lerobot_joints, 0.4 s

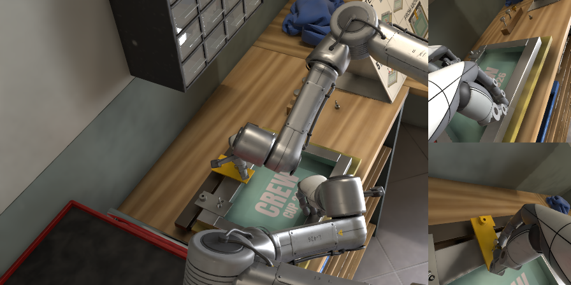R joints 90 41 -98 108 65 -94 142, 658 -128 884, 0 0 -100, 60 -80 0, 1, tips 18 38 122, 19 62 123, 7 48 70, -11 46 62. L joints 93 33 -107 136 28 -64 102, 435 -84 878, 1 -1 -100, -74 67 -1, 0, tips 18 -47 132, 24 -57 134, 6 -58 134, -11 -61 131. Torso joints 662. Base. Camera 222 631 1926, 38 -57 -73, -89 -45 -11
{"right_j1.pos": 90.3, "right_j2.pos": 40.5, "right_j3.pos": -98.3, "right_j4.pos": 108.0, "right_j5.pos": 65.1, "right_j6.pos": -93.8, "right_j7.pos": 141.8, "right_grip.pos": 1, "right_thumb_x.pos": 17.6, "right_thumb_y.pos": 38.0, "right_thumb_z.pos": 122.2, "right_index_x.pos": 19.1, "right_index_y.pos": 62.4, "right_index_z.pos": 123.4, "right_middle_x.pos": 7.3, "right_middle_y.pos": 47.9, "right_middle_z.pos": 69.6, "right_ring_x.pos": -10.7, "right_ring_y.pos": 46.2, "right_ring_z.pos": 61.7, "left_j1.pos": 93.2, "left_j2.pos": 33.0, "left_j3.pos": -106.6, "left_j4.pos": 135.6, "left_j5.pos": 28.5, "left_j6.pos": -63.6, "left_j7.pos": 102.1, "left_grip.pos": 0, "left_thumb_x.pos": 18.1, "left_thumb_y.pos": -46.7, "left_thumb_z.pos": 132.4, "left_index_x.pos": 24.2, "left_index_y.pos": -56.5, "left_index_z.pos": 134.0, "left_middle_x.pos": 6.3, "left_middle_y.pos": -57.7, "left_middle_z.pos": 134.0, "left_ring_x.pos": -11.3, "left_ring_y.pos": -61.5, "left_ring_z.pos": 131.3, "t1.pos": 661.7, "forward.pos": 0.0, "left.pos": 0.0, "turn_left.pos": 0.0}

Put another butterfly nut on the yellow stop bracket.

{"right_j1.pos": 89.8, "right_j2.pos": 40.4, "right_j3.pos": -98.4, "right_j4.pos": 107.8, "right_j5.pos": 64.7, "right_j6.pos": -93.5, "right_j7.pos": 141.9, "right_grip.pos": 0, "right_thumb_x.pos": 17.4, "right_thumb_y.pos": 41.6, "right_thumb_z.pos": 120.8, "right_index_x.pos": 19.7, "right_index_y.pos": 58.8, "right_index_z.pos": 121.4, "right_middle_x.pos": 7.2, "right_middle_y.pos": 47.5, "right_middle_z.pos": 69.9, "right_ring_x.pos": -10.7, "right_ring_y.pos": 46.3, "right_ring_z.pos": 61.8, "left_j1.pos": 92.3, "left_j2.pos": 32.6, "left_j3.pos": -107.3, "left_j4.pos": 135.0, "left_j5.pos": 27.9, "left_j6.pos": -63.6, "left_j7.pos": 102.0, "left_grip.pos": 0, "left_thumb_x.pos": 17.0, "left_thumb_y.pos": -43.3, "left_thumb_z.pos": 133.3, "left_index_x.pos": 24.1, "left_index_y.pos": -58.2, "left_index_z.pos": 135.0, "left_middle_x.pos": 6.3, "left_middle_y.pos": -58.9, "left_middle_z.pos": 134.7, "left_ring_x.pos": -11.3, "left_ring_y.pos": -62.2, "left_ring_z.pos": 131.3, "t1.pos": 660.8, "forward.pos": 0.0, "left.pos": 0.0, "turn_left.pos": 0.0}
